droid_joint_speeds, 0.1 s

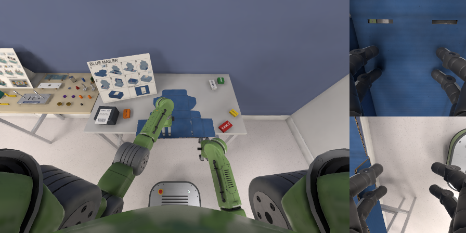R joints -7 -45 35 106 26 -94 -145, 350 -173 28, 31 0 -95, -95 0 -31, 66, tips 18 -41 147, 18 41 147, -18 41 147, -18 -41 147. L joints -19 -5 64 25 32 -101 -129, 499 50 17, 0 0 -100, 100 1 0, 77, tips 18 46 147, 18 -47 146, -18 -48 147, -18 45 146. Torso joints 773. Base. Head 0 58. Camera 96 0 805, 53 0 -85, 0 -100 0

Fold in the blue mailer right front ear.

[0.04, 0.12, 0.07, -0.10, 0.06, -0.12, 0.01, 0.53, 0.000, 0.025, 0.000, 0.000, -0.027, 0.000, 0.000, -0.034, 0.002, 0.000, 0.027, 0.000, 0.00, 0.01, 0.00, 0.00, 0.00, 0.00, 0.00, 0.51, 0.000, 0.000, 0.000, 0.000, 0.000, 0.000, 0.000, 0.000, 0.000, 0.000, 0.000, 0.000, 0.000, 0.000, 0.000, 0.00, 0.00, 0.00]
